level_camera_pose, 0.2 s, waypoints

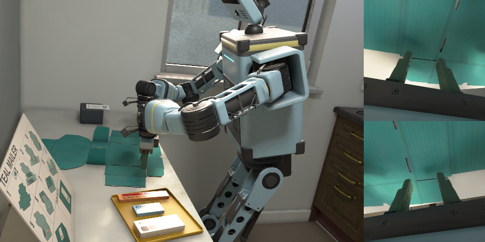R -108 591 1560, 2 99 -16, -14 16 98, 46. L -67 592 1262, -2 99 16, -13 -16 98, 46. Base. Camera 636, 4 31 95, 99 -13 0
R473648640502599484486516598046 L483648566498599516487484598046 B500500500

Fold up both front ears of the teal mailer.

R482652647501600491486509599046 L493652561498600509487491599046
